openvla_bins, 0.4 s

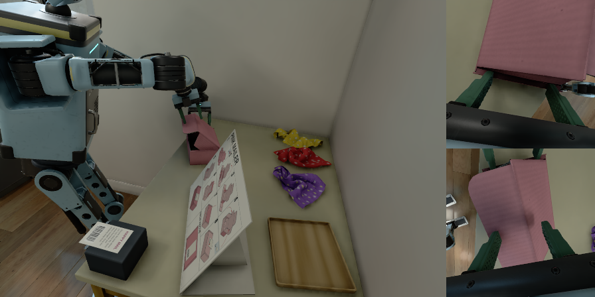R -136 -135 1137, 22 81 55, 96 -27 3, 64. L -117 -113 1289, 3 100 5, -98 4 -21, 84. Base. Camera 652, 7 -86 -51

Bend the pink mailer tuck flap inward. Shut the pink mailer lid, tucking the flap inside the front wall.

125 141 135 128 127 129 145 128 128 128 128 128 128 196 128 128 128
